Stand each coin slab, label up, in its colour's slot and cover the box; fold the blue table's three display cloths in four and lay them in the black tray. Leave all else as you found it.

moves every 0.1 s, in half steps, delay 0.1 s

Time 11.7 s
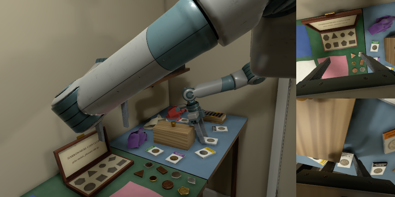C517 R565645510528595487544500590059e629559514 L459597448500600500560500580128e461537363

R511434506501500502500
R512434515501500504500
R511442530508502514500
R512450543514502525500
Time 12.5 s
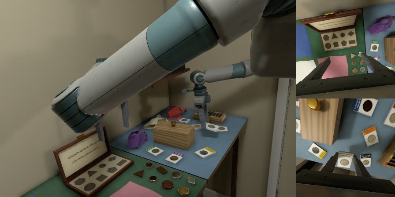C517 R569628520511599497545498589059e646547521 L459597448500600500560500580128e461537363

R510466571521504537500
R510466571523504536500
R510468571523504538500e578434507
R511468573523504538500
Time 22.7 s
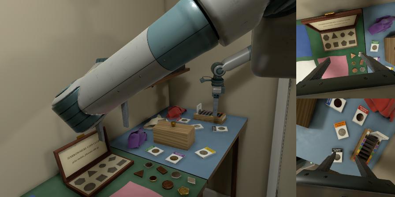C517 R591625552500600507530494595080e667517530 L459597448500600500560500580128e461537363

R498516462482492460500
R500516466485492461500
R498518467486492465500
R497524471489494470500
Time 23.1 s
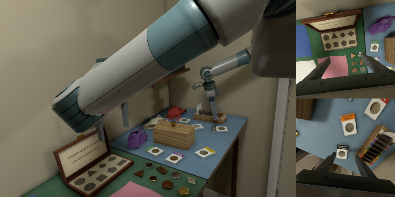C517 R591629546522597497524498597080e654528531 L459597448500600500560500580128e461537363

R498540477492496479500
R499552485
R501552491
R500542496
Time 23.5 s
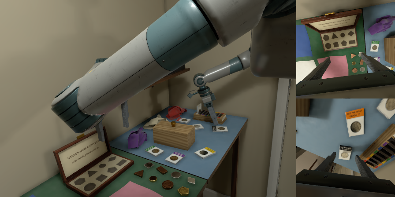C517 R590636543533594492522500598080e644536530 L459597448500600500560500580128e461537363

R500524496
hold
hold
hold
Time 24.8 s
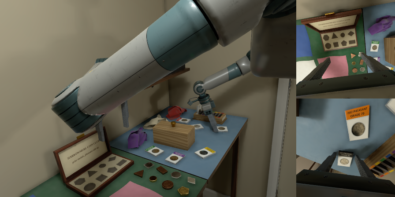C517 R590646542533594492522500598077e640541527 L459597448500600500560500580128e461537363

hold
hold
R499498498500500500494
hold
R499498498500500500494
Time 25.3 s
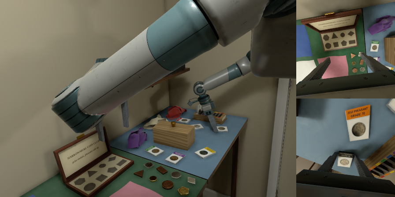C517 R590647542533594492522500598071e640542526 L459597448500600500560500580128e461537363

hold
R501496497500500500494
hold
R501496497500500500494
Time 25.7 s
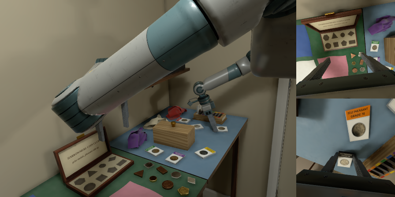C517 R590647542533594492522500598060e639542526 L459597448500600500560500580128e461537363

R501498497
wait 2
R501486497
R501472497
R502452499e510474515
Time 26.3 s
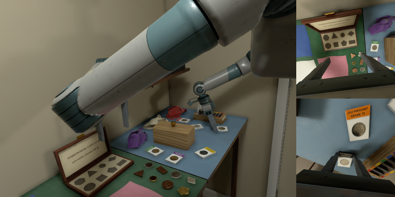C517 R590646542533594492522500598059e640542526 L459597448500600500560500580128e461537363

R502438499e514466518
R502432506501502502500
R504434509502502506500
R502446516508504516500
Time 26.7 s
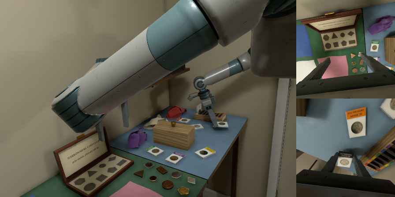C517 R590637543533594493522500598059e643536529 L459597448500600500560500580128e461537363

R502458521513506527500
R503468525516508537500
R503472529515508539500
R502472533516508541500
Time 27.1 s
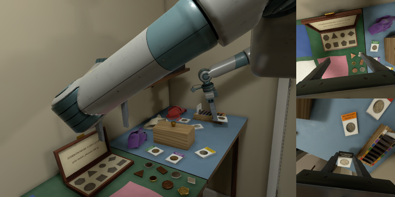C517 R591630546520598498525497597059e653529531 L459597448500600500560500580128e461537363

R503474535518508540500
R503474535518508540500
R501474536518508540500
R499474537518508540500
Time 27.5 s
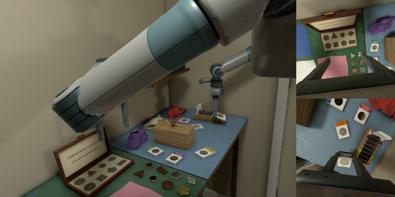C517 R591626553496600508531493595059e667518530 L459597448500600500560500580128e461537363

R498474539518508540500
R496474540518508540500
R494476541518508540500
R492478541518508540500
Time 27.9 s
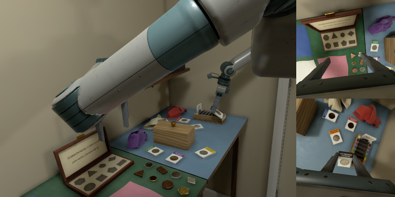C517 R591622560474595519538491592059e675508529 L459597448500600500560500580128e461537363

R491478542518508540500
R489480543518508540500
R488480541516508541500
R485482540516508541500e532552462
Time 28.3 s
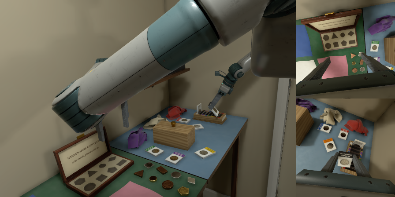C517 R589619568454583531544491589059e680505527 L459597448500600500560500580128e461537363

R485484544518508540500
R486484546518508540500
R489484549518510540500
R492482550520510540500
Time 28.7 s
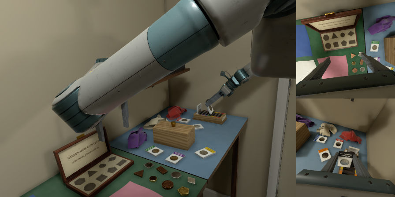C517 R586617576437567540550495587059e686516518 L459597448500600500559500580128e461537363

R492484550520510540500
R490486547520510540500
R488492541517510538500
R487510533513508527500
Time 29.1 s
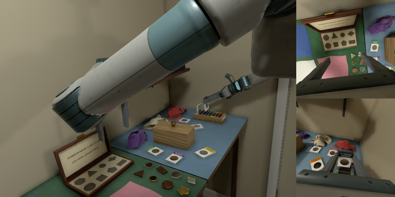C517 R584614585426546549555498584059e688539502 L459597448500600500560500580128e461537363

R484524525
R483530517
R487526509
R493516503
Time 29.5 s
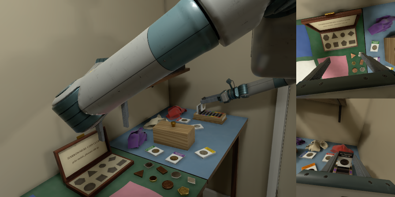C517 R582618590423534554558500582059e680553495 L459597448500600500560500580128e461537363

hold
hold
hold
hold
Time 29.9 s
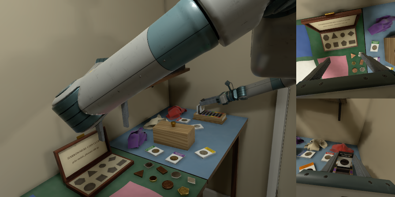C517 R581620591423534554558500582059e678555495 L459597448500600500560500580128e461537363

R499498498
R499502496
R500506496
R500510496
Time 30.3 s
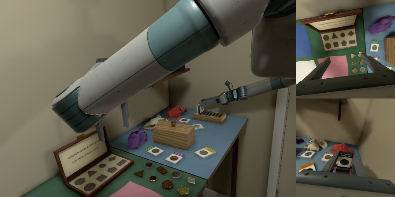C517 R581621591423534554558500582059e677555495 L459597448500600500560500580128e461537363

R501510497
R499510498
R499508498
R501506497
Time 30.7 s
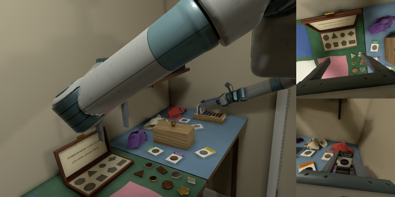C517 R581623591423534554558500582059e676556494 L459597448500600500560500580128e461537363

hold
hold
hold
R501500497
R499504498
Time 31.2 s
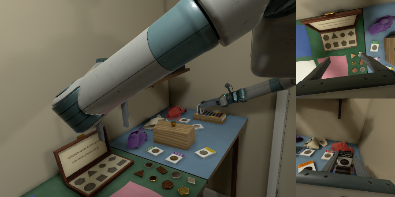C517 R581624591423534554558500582059e675557494 L459597448500600500560500580128e461537363

R499510498
R499514496
R500516496
R500516496
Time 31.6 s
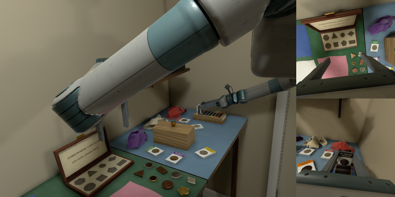C517 R581626591423534554558500582059e674558494 L459597448500600500560500580128e461537363

R501514497
R501510497
R499506498
hold
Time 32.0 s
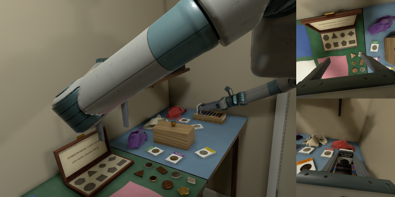C517 R581629591423534554558500582059e672560493 L459597448500600500560500580128e461537363

hold
hold
R501496497501500502517
hold
hold
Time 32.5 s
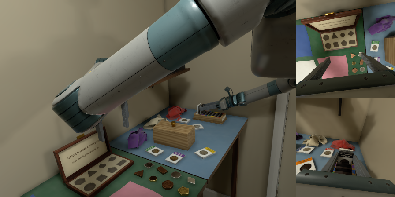C517 R581629591423534554558500582073e671560493 L459597448500600500560500580128e461537363

hold
hold
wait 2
R502484495
R503466492500500500504
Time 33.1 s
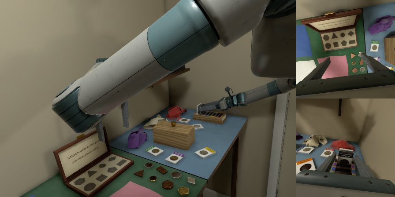C517 R581629591423534554558500582076e671560493 L459597448500600500560500580128e461537363

R507446484
R509436473497502499500
R510442453489510498500
R508458433478518498500
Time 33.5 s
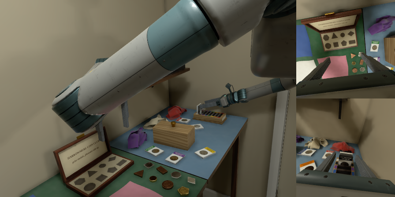C517 R582622589424534555558500581080e678556493 L459597448500600500560500580128e461537363

R506474416471524496500
R505482406466528496500
R504486400466528496500e542472482
R505488397466528496500
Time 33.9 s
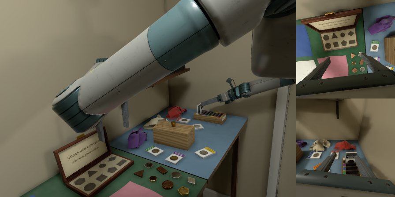C517 R583617576432544558568511572080e689549489 L459597448500600500559500580128e461537363

R505490397466526496500
R504492398466526496500
R499492397466526496500
R494492400466528496500
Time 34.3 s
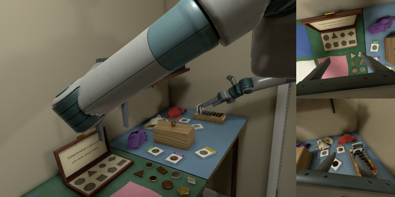C517 R583615559443558558580522556080e694546485 L459597448500600500560500580128e461537363

R485494401464528495500e483526489
R480496403464528495500e471534492
R474496405466526494500e460544492
R469498407466526496500e449556485
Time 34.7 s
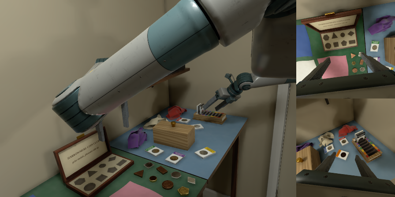C517 R581614543454571553588530536080e692551482 L459597448500600500560500580128e461537363

R462500407466526496500e435566482
R458502407466528496500e424570480
R454502408466528494500
R450502410464528495500
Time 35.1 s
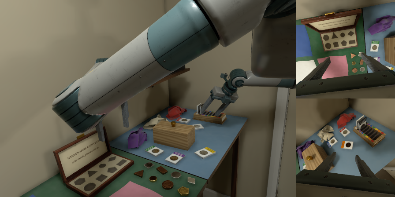C517 R575615527463582545593533515080e683561478 L459597448500600500560500580128e461537363

R448502409464526497500
R448502409464526497500
R448502411466528496500
R448502411466528494500
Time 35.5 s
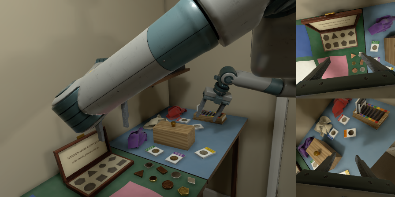C517 R566616512472590532594532493080e667573473 L459597448500600500560500580128e461537363

R446504416466528494500e390548465
R444506421466528494500e393540466
R441512424466528496500e394534464
R433518427464526497500
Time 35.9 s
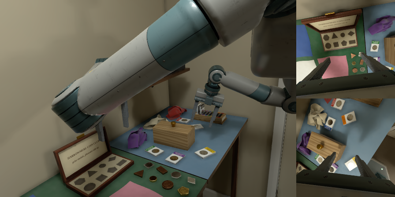C517 R556617498479596517592526471080e648582467 L459597448500600500560500580128e461537363

R426526430464526497500
R417532435464528497500
R409538443466528496500
R408542450466528496500
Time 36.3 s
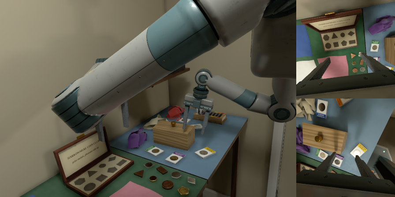C517 R544621486482598500586516452080e630587459 L459597448500600500560500580128e461537363

R416548460469524497500
R432552468473520497500
R455558479484514498500
R476562488
